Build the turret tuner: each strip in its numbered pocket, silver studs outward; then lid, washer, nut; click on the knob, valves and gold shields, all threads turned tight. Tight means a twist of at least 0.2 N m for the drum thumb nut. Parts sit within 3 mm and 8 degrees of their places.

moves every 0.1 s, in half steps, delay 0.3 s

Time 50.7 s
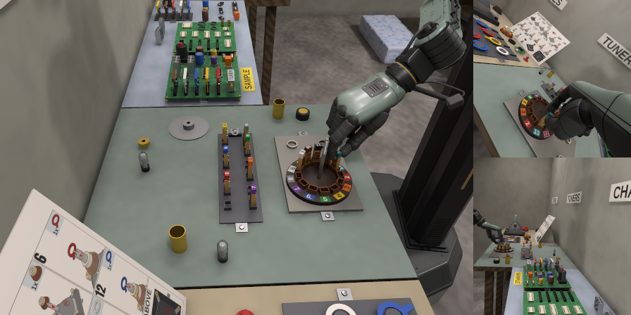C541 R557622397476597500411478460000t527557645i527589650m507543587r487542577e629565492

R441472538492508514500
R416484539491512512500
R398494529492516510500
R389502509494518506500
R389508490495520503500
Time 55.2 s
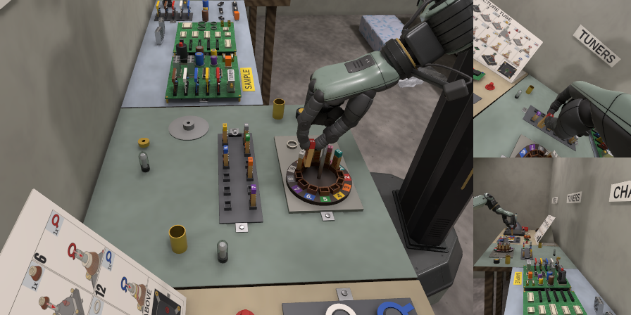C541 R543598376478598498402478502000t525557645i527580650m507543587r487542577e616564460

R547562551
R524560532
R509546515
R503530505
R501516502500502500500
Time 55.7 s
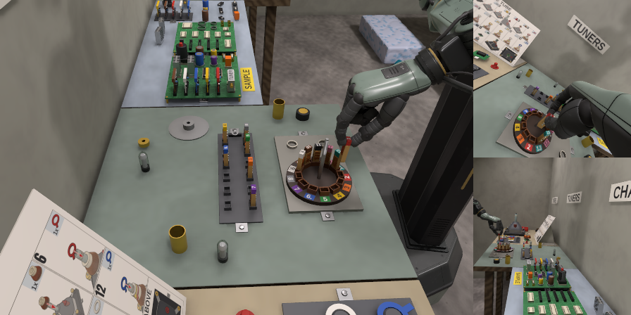C541 R559610390479598499402479504000t525557645i527580650m507543587r487542577e622566475

R500508500
hold
hold
R500500500
hold
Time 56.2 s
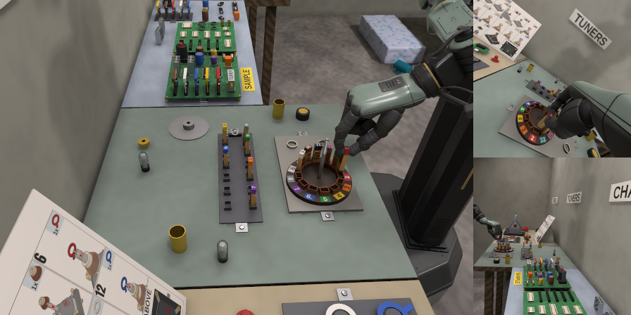C541 R560616391479598499402479505000t525557645i527580650m507543587r487542577e623566478

R500500500499498498500
R500500500500496496500
R498502501500496493500
R498506501499496491500
R498510501500496493500
R499510498
R499512498
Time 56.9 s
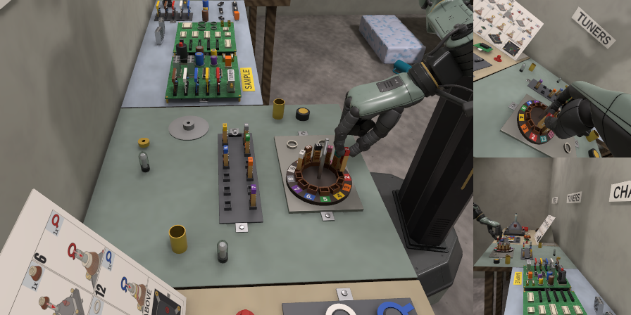C541 R560616391482598499402482502000t525557645i527580650m507543587r487542577e623566478

R500514500
R501516502
R500514500
R500512500
hold
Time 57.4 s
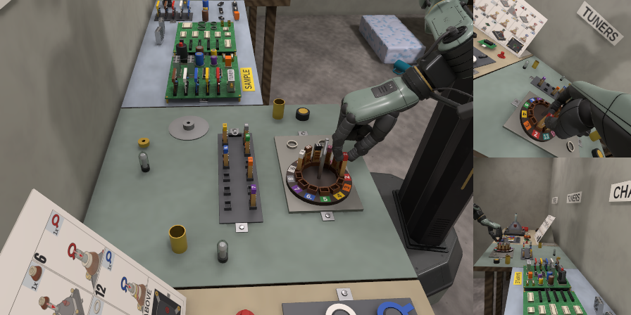C541 R560620391485599499401485501000t525557645i527580650m507543587r487542577e623566478

hold
hold
Rt502500499i500508500
Rt503500499i500514499
Rt504499499i500513499
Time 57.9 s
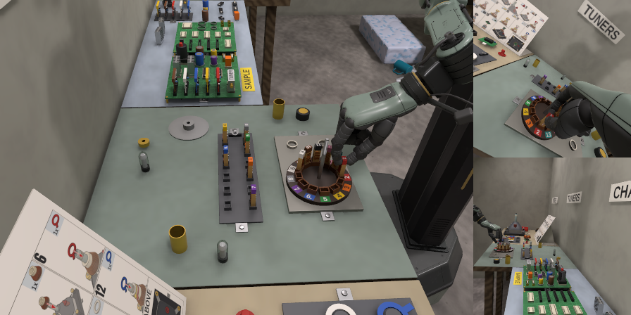C541 R560622391485599498401485501000t525558645i527580650m507543587r487542577e623566478

Rt501499500
Rt499500501i500502501
Ri500498502
Ri500493502
Rt499500500i500493501
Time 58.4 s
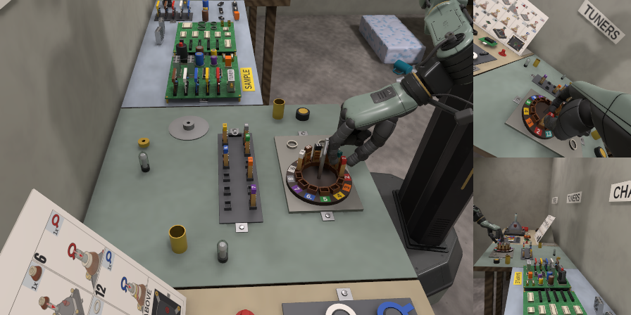C541 R560622391485599499401485501000t529557644i527592649m507543587r487542577e623566478

Ri500497500
Ri500501499
hold
hold
R501480502499500503500
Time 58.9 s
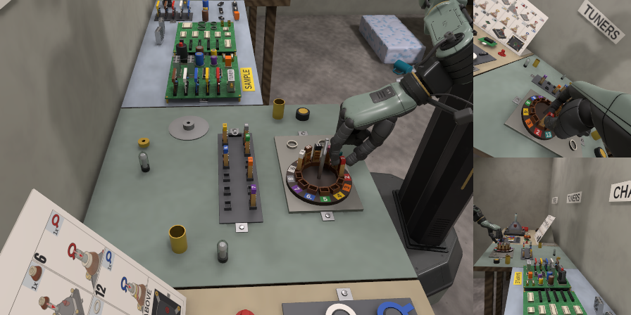C541 R560622391485599498401485501000t527557645i527586651m507543587r487542577e623566478

R501462509500500507500
R484462535501500513500
R459472560501498518500
R432486569500498519500
R412498563500498516500
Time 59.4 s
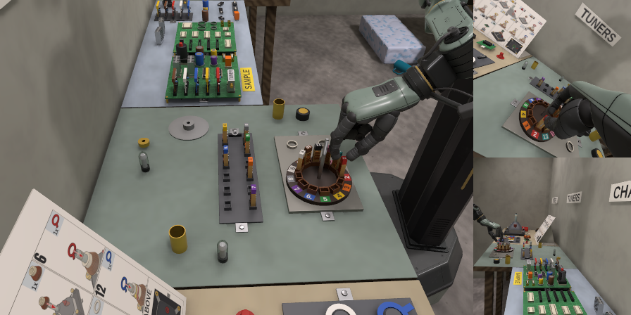C541 R559617392481598498402481501000t527557645i527588650m507543587r487542577e624566482

R398510536502496511500
R389516506501496506500
R390520473502496499500
R398524451501498495500
R418522445501498490500
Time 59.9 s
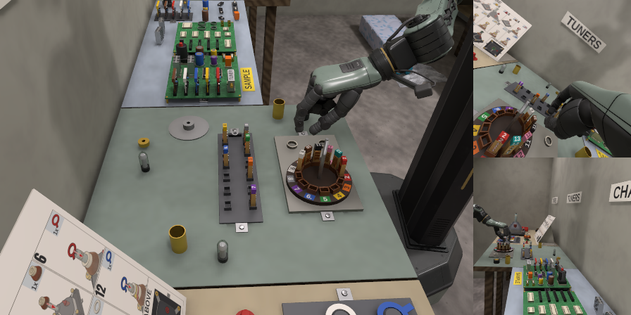C541 R536615406470595498405470498000t527557645i527588650m507543587r487542577e627566484

R440520450502498487500
R464522468501498490500
R485522486499500494500
R495520496
R496514498
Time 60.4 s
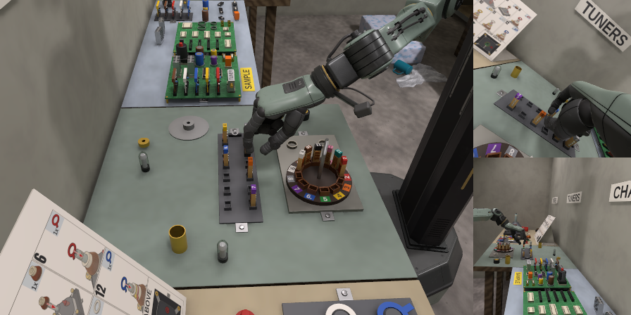C541 R514622395478598499403478495000t527557645i527588650m507543587r487542577e612565465

R497508499500500500500
hold
hold
hold
hold
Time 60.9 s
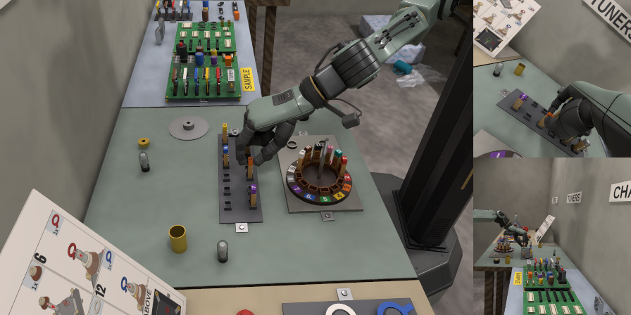C541 R513626394480598499402480495000t527557645i527588650m507543587r487542577e611564464

hold
Rt497500500i500499500
Rt500500499i500491500
Rt501500500
hold
Ri500495499
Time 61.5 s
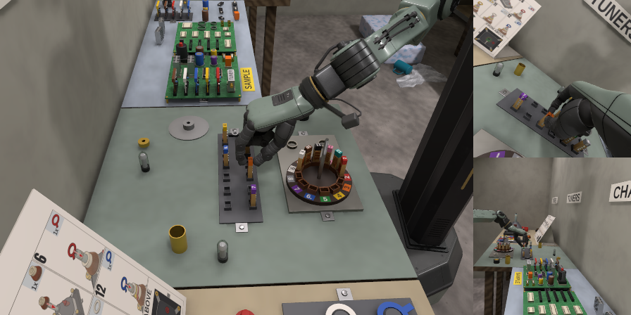C541 R513626394480598499402480495000t525557645i527587650m507543587r487542577e611564464

Rt501502500i500494498
Rt501504499i501492498
Rt501505498i501492497
Rt501507497
Rt501508496
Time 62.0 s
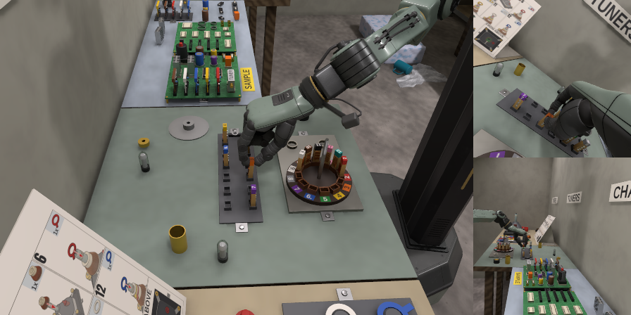C541 R513626394480598499402480495000t526556646i527580650m507543587r487542577e611564464

hold
hold
R501482495
R507466484500504500500
R525462457500512500500
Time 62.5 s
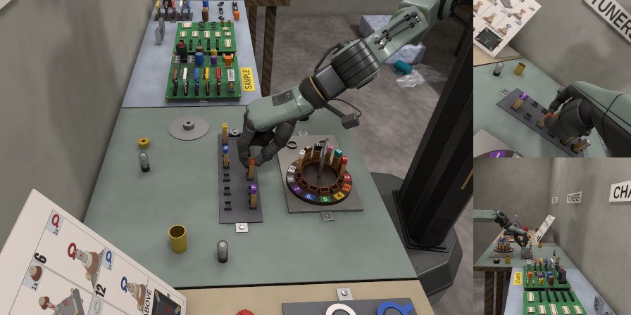C541 R513626394480598499402480495000t527557645i528580649m507543587r487542577e611564464

R547468430499520498500
R568474419499528498500
R584476426499534498500
R597478451499538498500
R606480478501540497500
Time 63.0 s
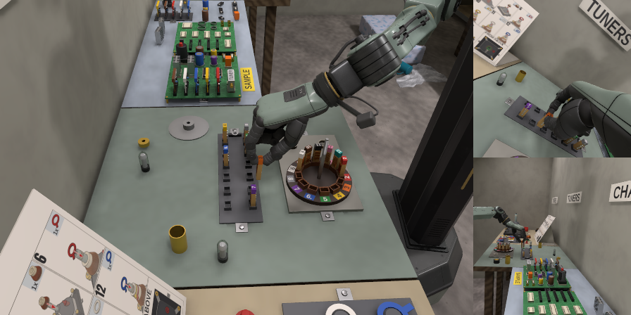C541 R520618383480598500402480507000t527557645i528580649m507543587r487542577e609562455

R607486508501538497500
R599492529499534498500
R578500540501528497500
R556506539501520497500
R534512529501510497500
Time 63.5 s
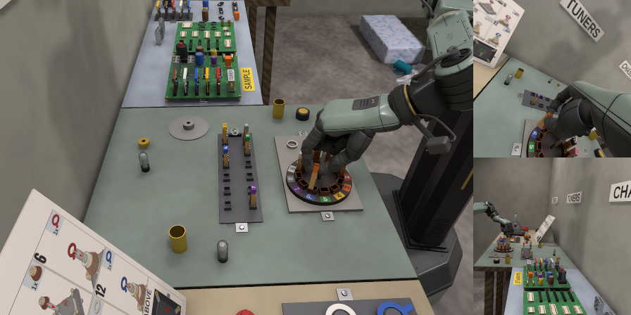C541 R545613375481598505409481537000t527557645i529580649m507543587r487542577e612560446

R514516515501504497500
R504514507
R501510502
hold
hold
